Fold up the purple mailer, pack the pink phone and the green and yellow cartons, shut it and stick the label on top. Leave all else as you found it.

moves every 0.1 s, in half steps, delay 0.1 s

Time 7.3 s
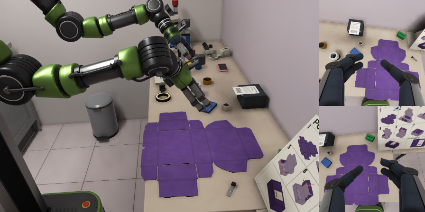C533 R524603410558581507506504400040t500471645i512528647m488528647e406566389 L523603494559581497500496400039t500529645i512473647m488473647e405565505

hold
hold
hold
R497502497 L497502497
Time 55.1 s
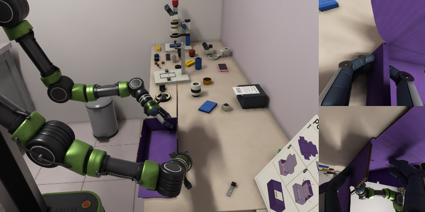C533 R495676417471566570416518448084t500446645i512546645m488547647e416614381 L499676479568570478496473404005t500518644i512498643m488494644e376634502

Lt500480491i500507497m500513494
L503498503502498499500
L503498497512498493500t500481492i500505498m500512495
L502496493524496485500t500483493i500504498m500511496
L501498492529494481500t500485494i500503499m500509497
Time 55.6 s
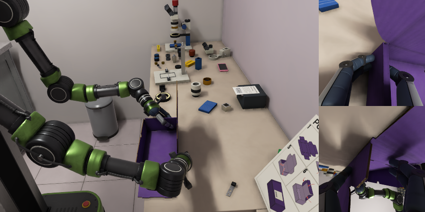C533 R495676417471566570416518448084t500446645i512546645m488547647e416614381 L499676479569569479496475403005t500518644i512498644m488494644e376634502

L501500492527492483500t500486494
L501502492524492485500t500487495m500509497
L499504493523492484500t500488495i500505497
L499504493522494482500t500489496m500508497
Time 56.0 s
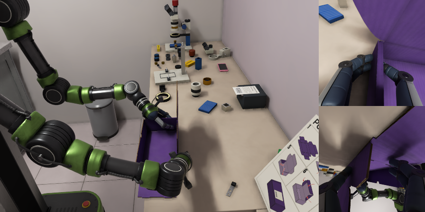C533 R495676417471566569416518448084t500446645i512546645m488547647e416614381 L499676478576565493498491400005t500516644i512495645m488494644e372635500

L501506494519496479500t500490496i500507496
L501508494512498480500t500489496i500508496m500510497
L501512494506498479500m500509497
hold
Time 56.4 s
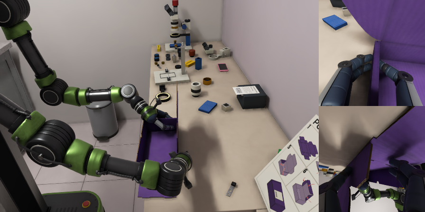C533 R495676417471566569416518448084t500446645i512547645m488547647e416613381 L499676478580560500499502400005t500516644i512494645m488494645e369635499

hold
hold
L499514493
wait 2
R495498504504500489500 L501510494
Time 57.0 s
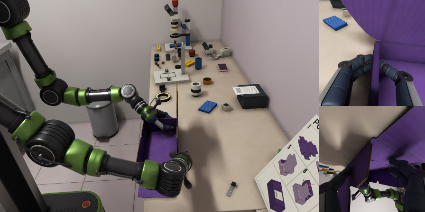C533 R495676417471566569416518448084t500446645i512546645m488547647e416613381 L499676478580560500499502400005t500516644i512495645m488495645e369635499

R501476504504502483500 L498506494
R495472504506498485500 L486504496502494480500
R487476506504494489500 L472506497502490480500
R475486505503490495500t500499500i500501500m500504500 L455508499502486483500
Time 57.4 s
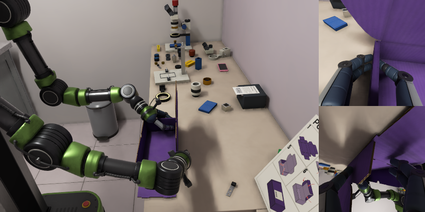C533 R496673418475567570417522449083t500448645i512549646m488547647e412617381 L499676478581559500499502400005t500516644i512495645m488495645e368636499

R471494506502490499500i500501500 L446510501503486487500
R475498505502492499500 L456512500501488489500
L472514500
R491500502502496499500t500501501
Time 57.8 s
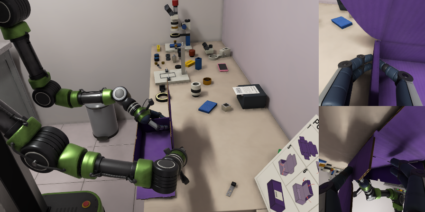C533 R492672418473567569420524445086t500447645i512550647m488550647e410619382 L492675478583556505505503400005t500516644i512495645m488495645e359637499

hold
R497500503500498500500t500502501
Rt500503500
hold
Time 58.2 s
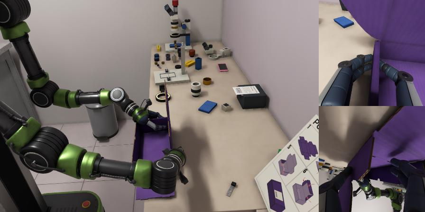C533 R491672418472566569421525444087t500447646i512550647m488551647e409619382 L491675478583555506506502400005t500516644i512495645m488495645e357637499

Rt500503500
R503504500500500503500 L496516501t500482492i500512494m500512494
R507506496497500505500 L496520501t500481491i500513494m500513494
R508508472492506509500t500497500i500505500m500505500 Lt500480490i500514493m500514493
R501506435486516509500t500496500 Lt500480491
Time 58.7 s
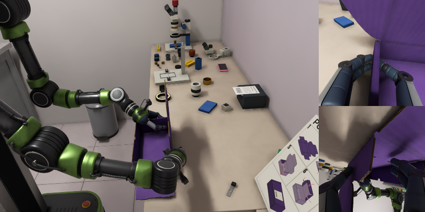C533 R491672418471566569420524444086t500448646i512550647m488551647e410618382 L491675478583555506506502400004t500516644i512495645m488495645e357637499

R494502417481520502500t500501500i500499500m500499500 L496520498
R489500426481516495500
R485500453476506486500t500505500i500495500m500496500
R481502474472496479500t500499500i500495500m500495500
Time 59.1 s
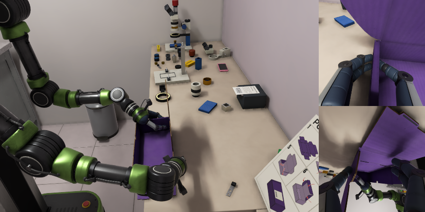C533 R491673407476572566415517450089t500447646i512552647m488552647e406621379 L491675479582556507507502400004t500516644i512495645m488495645e358637499

R477504491469490471500i500489500m500489500
R476504502469488469500t500506500i500496500m500497500
R476504512470486467500t500515500i500494500m500495500
R478504518470486467500t500524499i500490500m500491500
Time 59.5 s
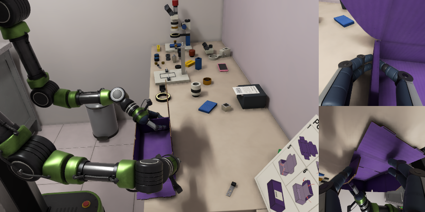C533 R488674403486584552420521444082t500446645i512544647m488544647e397626381 L491675478582557507507502400004t500516644i512495645m488495645e358637499

R481502518470484467500t500529496i500482498m500482498
R486502514472484466500t500527495i500480497m500479497
R489500512475482464500t500521494i500482496m500480496
R490502510477482462500t500487503i500507501m500506501
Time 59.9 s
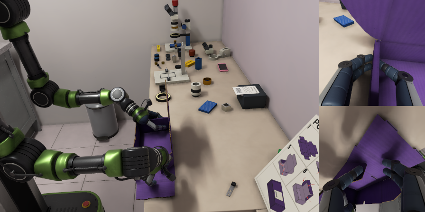C533 R485674405499593536429525434036t500475643i512528645m488529645e388631385 L491675478582556506506502400004t500516644i512495645m488495645e358637499

R491500515478482464500t500483505i500508502m500507502
R494498521476480465500t500481505
R497496528476478465500t500495503i500498501m500498501
R498496533478476467500t500500502i500496501
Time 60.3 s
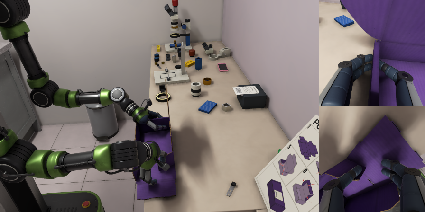C533 R484675407517596524443529423047t500466646i512530646m488530646e379634387 L491675479582556507507502400004t500516644i512495645m488495645e358637499

R499496537478474467500t500509500m500496501
R499496540479474468500t500509498i500495500m500495500 L496518498
R500496541482474466500t500505498i500499500m500499500
R499498543486474465500t500509497i500494499m500494498
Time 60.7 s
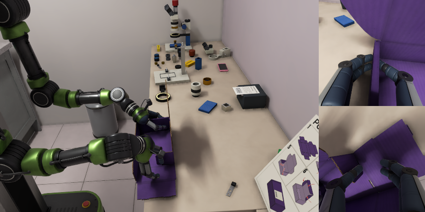C533 R485674413533593514461527412037t500472647i512526647m488526647e374635389 L491675479582557507507502400004t500516644i512495645m488495645e358637499

R503500541488474463500t500513496i500490497m500490497
R509500542488472463500t500519493i500484495m500485495
R516500541486470465500m500488497
R519500542485468469500t500513495i500488497m500488497
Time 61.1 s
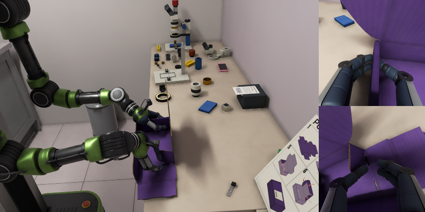C533 R486673420550586513480526405013t500486642i512516644m488516644e369636390 L491675479582557507507502400004t500516644i512495645m488495645e358637499

R520500549486466473500t500505499i500494499m500494499
R517498561487464477500t500506499i500493499m500492498
R518498563489468483500t500505499i500493498m500493498
R520498556493476488500t500503501i500496500m500496500
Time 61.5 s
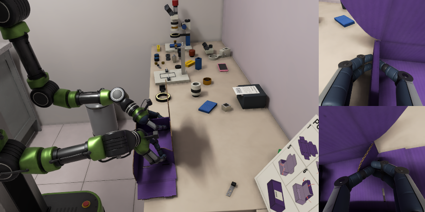C533 R489673428561577517503519402000t500497638i512506642m488506642e370636391 L491675479582557507507502400004t500516644i512495645m488495645e358637499

R522498539t500487507i500509505m500509505
R515500521499494498500
R500486503500498503500m500508503
R484460484499500508500t500495502i500506502
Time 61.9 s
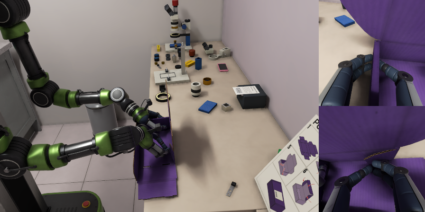C533 R492673436563575521515515402005t500489644i512511646m488511646e375635393 L491676479582557507507502400004t500516644i512495645m488495645e358637499

R471434472500500513500
R466422466501500517500
R472434469500500516500
R482458478
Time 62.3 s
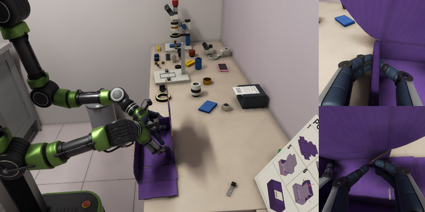C533 R488664432558578522514516402014t500485646i512516647m488514647e374635392 L491676479582557507507502400004t500516644i512495645m488495645e358637499

Ri500499499
Ri500498499
hold
hold
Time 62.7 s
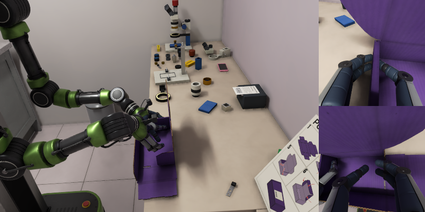C533 R486659430555581521513517402014t500485646i512515647m488514647e374635392 L491676479582557507507502400004t500516644i512495645m488495645e358637499

hold
hold
R501502502
hold
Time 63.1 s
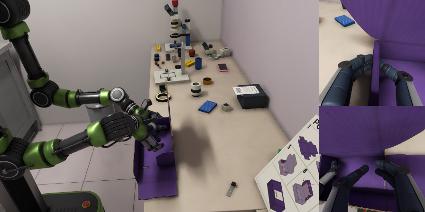C533 R486659430555581521513517402013t500485646i512515647m488514647e374635392 L491676479582557507507502400004t500516644i512495645m488495645e358637499

hold
R501500502
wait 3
R464500475504498505500 L496518495502502490500
R428500451506496508500 L496518495502504490500
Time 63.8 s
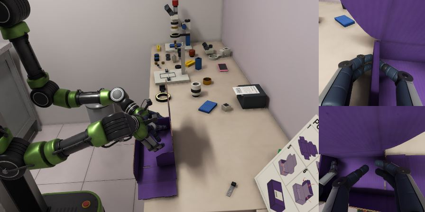C533 R486659430555581521513517402013t500485646i512515647m488514647e375635392 L491676479582557507507502400004t500516644i512495645m488495645e358637499

R397500429509496511500 L496518495502506490500
R389498426509494511500
R389498426509494511500
R396500430509494511500
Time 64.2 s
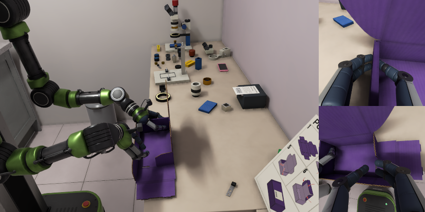C533 R470659419549583527515522404013t500484646i512515647m488514647e363637389 L491675478582556506505503400004t500516644i512495645m488495645e358637499

R420506447508496509500
R445514468 L496518498501502492500
R464538485504498505500
R472562497503498503500
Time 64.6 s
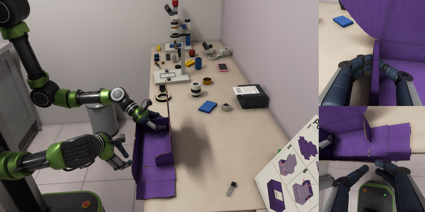C533 R457660410545583531516527405013t500484646i512515647m488514647e352637390 L491675478582556506505503400004t500516644i512495645m488495645e358637499

R477578501504498502500
R484576503503498500500
R498560501503498500500
R513538500501498502500
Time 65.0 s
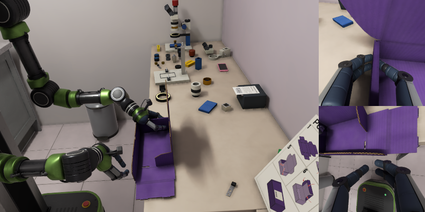C533 R453672410544583534517529406013t500484646i512515647m488514647e348637391 L491675478582556505505503400004t500516644i512495645m488495645e358637499

R534518498499500506500
R553506495500500510500
R568500498497500513500
R578498503497502513500
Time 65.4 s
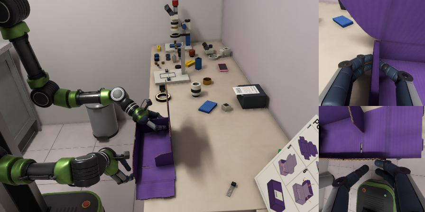C533 R459676410541585534516530406013t500484646i512514646m488514647e353637390 L491675478582556505505503400004t500516644i512495645m488495645e358637499

R577496514496502514500
R571496529496502514500
R563494544494502518500 L496518495
R550496557494502521500
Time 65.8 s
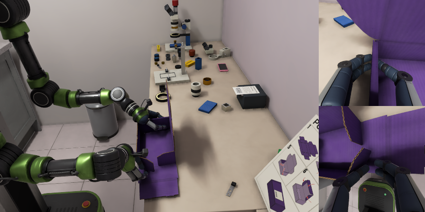C533 R471675412534588532513530405011t500486645i512514646m488514647e368636388 L491676479582557507506503400004t500514643i512493645m488494645e358637499

R533498569493502526500
R516498575493502529500t500497500
R497498575494502534500
R482500572494502536500t500498500
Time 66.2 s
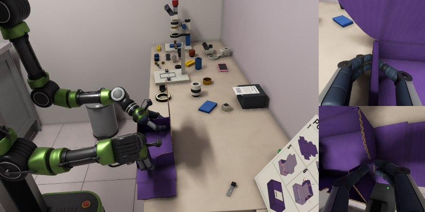C533 R477675423520594529508528404013t500484645i512514646m488514647e380634389 L491676478582557506505503400004t500514644i512494645m488494645e358637499

R467500566492502540500
R459500557492500540500t500499501
R467502538493500529500
R484494516t500500501 L497516497t500486494i500512495m500511495
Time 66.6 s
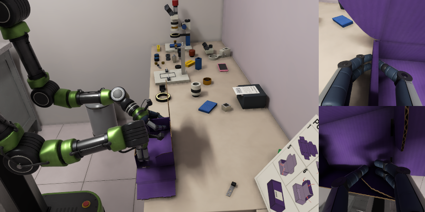C533 R471675434499597524501524403015t500483646i512514646m488515647e386632393 L491676478582557505505503400004t500515644i512494645m488494645e358637499

R507468489500500497500t500501500 L501510494500502497500t500495498i500504498m500504498
R524438467503500485500 L504496492498502507500t500501500i500499500m500499500
R527414454505500475500t500501499m500498499 L487464490495504519500t500501500i500497500m500498500
R518412449507500471500t500497499i500505500m500502499 L467428491496504529500t500502500i500496500m500497500
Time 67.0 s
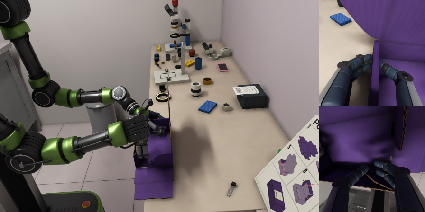C533 R472670432500597524502524403014t500483646i512514646m488515647e387631393 L491676477580561504503502400007t500517644i512493645m488493645e359637499

R502434449507500474500t500492500i500509500m500508500 L452406495497504537500t500503500i500495500m500496500
R491462445504502476500t500496500i500504500m500504500 L451412497499500537500t500505500i500492500m500491500
R478492430502506475500t500491500i500510500m500510500 L465436492501498533500t500513501i500484501m500483501
R466512409504508471500t500496500i500504500m500504500 L480460483504496527500t500521501i500477501m500476501
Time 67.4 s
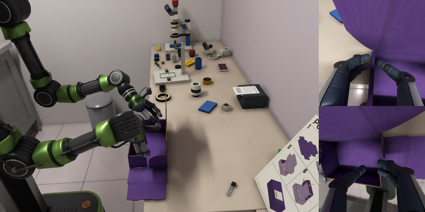C533 R473659423515595527505527404025t500478646i512520646m488520646e384633390 L484662476566575501501500400018t500521644i512486645m488486645e361637499

R455522392505512465500t500489500i500511500m500512500 L494480458507494528500t500517501i500480501m500480501
R447524386504512461500t500489500i500511500m500511500 L499492436511492532500t500501500i500495500m500496500
R444524388504514458500t500491500 L503508425511494532500t500503500i500494500m500494500
R445524395504514458500 L504526432507496531500t500510500i500487500m500488500
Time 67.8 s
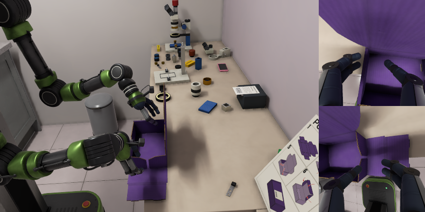C533 R467662405536589528505529404048t500466646i512532647m488532647e367636388 L482659469552585506504505400051t500536646i512468646m488468646e369635497

R450524409504514461500 L508554447500500526500i500486500m500486500
R459526425504512468500 L511574460497500521500
R470540445508514472500 L519588476496502514500
R478558458515516477500 L526590491
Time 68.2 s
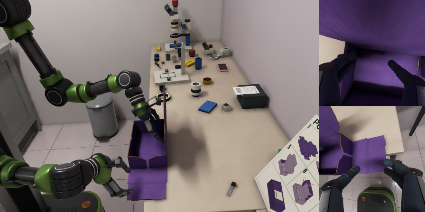C533 R460666390556578528504531405054t500464646i512535646m488535646e351637391 L484668460539592508504507400075t500547646i512455647m488455647e379633493

R483578467522520477500 L523576499
R484590472524522475500 L511558501
R489604480522524474500 L503532500
R494610489516524476500
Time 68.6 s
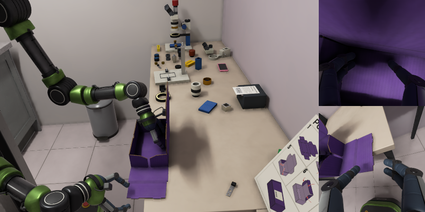C533 R457678384570565530499542409054t500464646i512535646m488535646e345636395 L487679459538592506503505400075t500546645i512454646m488454646e382632493

R499584496510518484500
Lt500502501
Rt500509500 Lt500503501m500501501
Rt500513500
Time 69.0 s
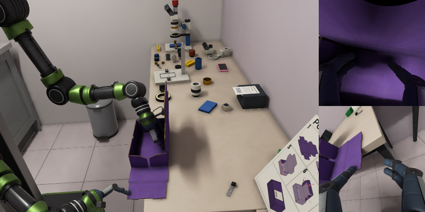C533 R457687382580553528496551414065t500453645i512535646m488535646e345636396 L487678458539592505503504400075t500545645i512454646m488453646e382631493

Rt500516500 Lt500504501
Rt500518500
Rt500520500 Lt500505501
Rt500521500 Lm500502501
Rt500523499 Lt500505501m500502502
Rt500524499 Lt500505501
Rt500525498 Lt500505501
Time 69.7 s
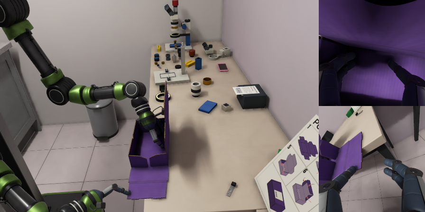C533 R457687382580552529496553415063t500455645i512535646m488535646e345636396 L487678459539592505503504400075t500546645i512454646m488454646e382632493

Rt500526498 Lt500505501
R504532507t500527497 Lm500500501
Rt500528497
Rt500529496
Rt500530496 Lt500505500
Rt500531495
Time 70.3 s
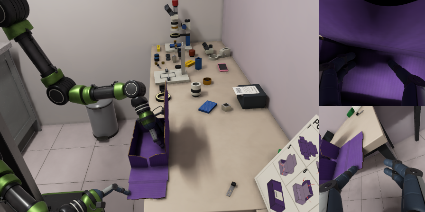C533 R457687383580552529496553415060t500458646i512535646m488535646e345636396 L487677459539592505503504400075t500547646i512454646m488455647e382632493

Rt500531495 Lt500506500m500499500
R504530505
R503508503t500531494
R498484504t500531494 Lm500498501
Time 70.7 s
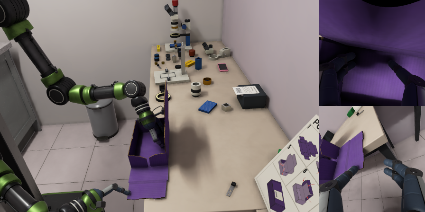C533 R457687383580552529497553415059t500459646i512535646m488535646e345636396 L487677459539592505503504400076t500547645i512454646m488455646e382632493

R485482507488490507500t500531493
R471496509491480505500
R474526506493478504500 Lm500497501
R487548503t500497501 Lm500497501
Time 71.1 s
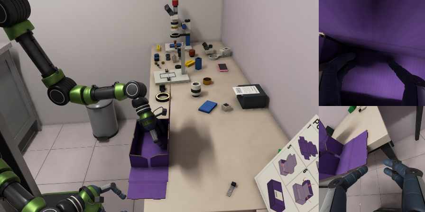C533 R453685384577555532500550413032t500486641i512535646m488535646e343636397 L487679459538592505503505400076t500547646i512454646m488455646e382632493

R500544503t500480505 Lm500497501
Rt500477505
Rt500484503
Rt500492501
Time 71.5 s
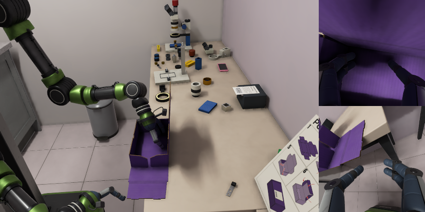C533 R452691385575556534504549413049t500469645i512535646m488535646e345636396 L487679459538592505503505400075t500547646i512454646m488454646e382632493

Lm500497501
hold
Rt500499500 Lt500507500
hold
R503504500
Lm500496501
hold
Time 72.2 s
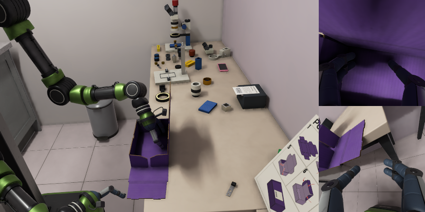C533 R452691385575556534504548413054t500464646i512535646m488535646e346636396 L487679459538592506503505400076t500547645i512454646m488454647e382632493

hold
R517500499500514500500 Lt500508500
R532496497500526500500
R534490498500528500500
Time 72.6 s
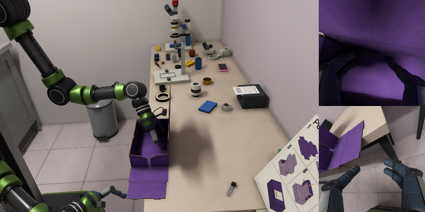C533 R454691384576556532501548413054t500464646i512535646m488535646e345636396 L487679459538592506503505400075t500547645i512454646m488454647e382632493

R526480500500520500500
R517454502501510502500
R512428508503500503500 Lm500495501
R514408520508488509500
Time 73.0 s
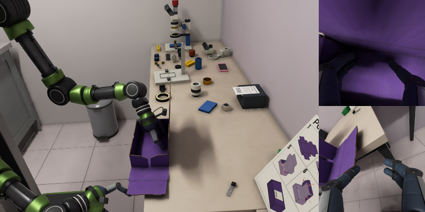C533 R458686384579557523491549413054t500464646i512535646m488535646e342636397 L488679459538592506503505400078t500549645i512454646m488453647e382632493

R517404533511478514500
R524412542514470514500t500499500 Lt500497500i500503500m500503500
R531428547515464509500 Lt500487500i500508500m500509500
R541444549513458500500 Lt500479499i500514499m500516499
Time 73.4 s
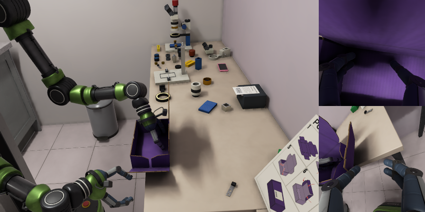C533 R461671390571560536498553415054t500464645i512535646m488535646e344636395 L488679458538592506504505400081t500551645i512455646m488450647e382632493

R545456554512456495500 Lt500476498i500513499m500519499
R548462564510464500500 Lt500483499i500505500m500516500
R548466577509474508500 Lt500494500i500497500m500510500
R547472588509486514500t500498500 Lt500503501i500493501m500507501
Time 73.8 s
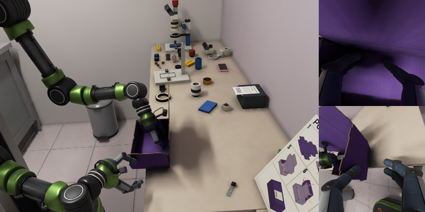C533 R468663400561557555517559421054t500464645i512535646m488535646e356637389 L488679458538592506503506400058t500535644i512467646m488453646e382632493

R545482590507492515500 Lt500506502i500492501m500505501
R546496587505496512500 Lt500507502i500493501m500504501
R549508579499498508500 Lt500508502i500495500m500503501
R555524569491496502500 Lt500508501m500501501
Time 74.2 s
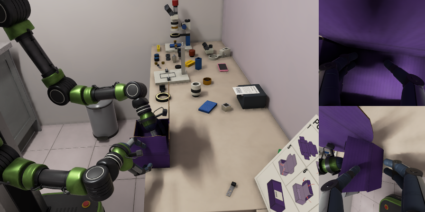C533 R475660414553559561517563424054t500464645i512535646m488535646e364637387 L488679459538592506503505400063t500537644i512459647m488455646e382632493

R557534554487492497500 Lt500508501i500497500
R542532535489494496500 Lt500509501m500500501
R524520516493496498500
hold
